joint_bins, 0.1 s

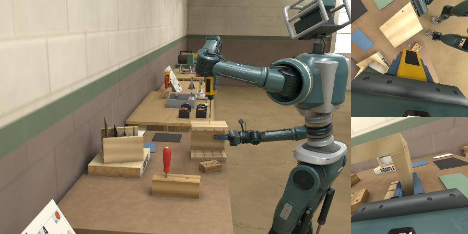R joints 7 10 -37 81 -24 12 -144, 506 24 92, 76 65 1, 65 -76 0, 18. L joints 103 37 -83 96 -78 104 -33, 457 152 381, -1 1 -100, -100 8 1, 42. Torso joints 484. Base. Camera -550 1544 680, 64 -72 -25, -75 -67 1

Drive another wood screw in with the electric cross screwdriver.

128 128 128 128 128 128 128 0 127 114 128 116 126 126 130 74 128 128 128 128
